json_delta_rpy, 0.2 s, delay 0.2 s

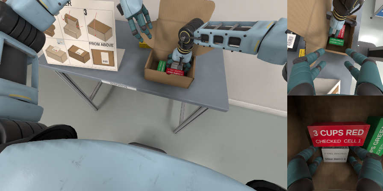R 590 -52 843, 21 -1 -98, 2 100 0, 76, tips 19 -48 131, 19 45 131, -19 44 131, -19 -43 131. L 550 120 1029, 8 -46 -88, -99 -16 0, 49, tips 19 33 131, 19 -33 131, -19 -32 131, -19 33 131. Base. Head 14 60. Camera 119 17 1284, 48 12 -87, 25 -97 0

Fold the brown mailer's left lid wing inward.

{"right": {"position": {"x": -0.7, "y": 0.1, "z": 5.3}, "grip": 0.67}, "left": {"position": {"x": 2.3, "y": 5.1, "z": 6.4}, "rotation": {"roll": 0.2, "pitch": -0.9, "yaw": 0.0}, "grip": 0.40, "thumb": {"thumb_x": 0.0, "thumb_y": -1.8, "thumb_z": 0.0}, "index": {"index_x": 0.0, "index_y": 4.5, "index_z": -0.7}, "middle": {"middle_x": 0.0, "middle_y": 4.0, "middle_z": 0.1}, "ring": {"ring_x": 0.0, "ring_y": -3.7, "ring_z": 0.0}}}
